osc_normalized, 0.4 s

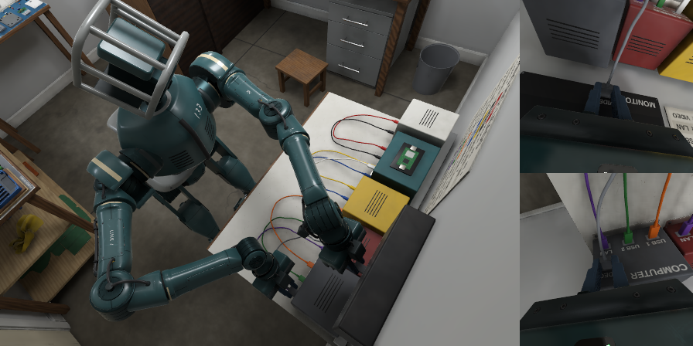R 561 -169 94, 47 -1 -88, 1 100 0, 19. L 676 -40 226, 46 0 -89, 1 100 0, 19. Base. Camera 672 -232 982, -39 31 -86, 80 58 -15

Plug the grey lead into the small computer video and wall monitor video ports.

[0.003, 0.001, 0.000, 0.000, 0.000, 0.000, 0.39, 0.002, 0.001, 0.000, 0.000, 0.000, 0.000, 0.40, 0.000, 0.000, 0.000]
